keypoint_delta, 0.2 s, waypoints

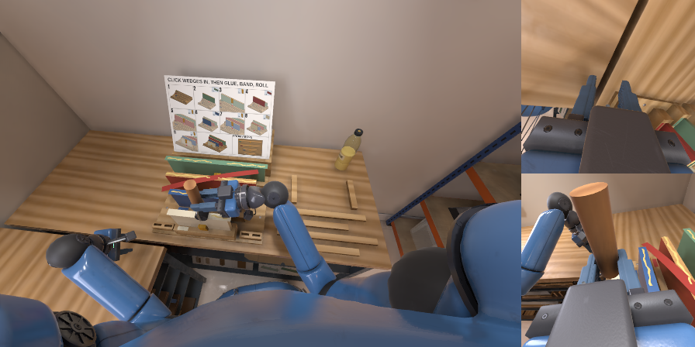R -182 500 262, -98 18 1, 0 -1 100, 30. L -465 688 197, -5 94 34, -14 -34 93, 36. Base. Camera 739, 0 81 59, 100 0 0

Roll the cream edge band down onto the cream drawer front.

R540506496502505528502506468 L499500501501501500501501500 B500500500
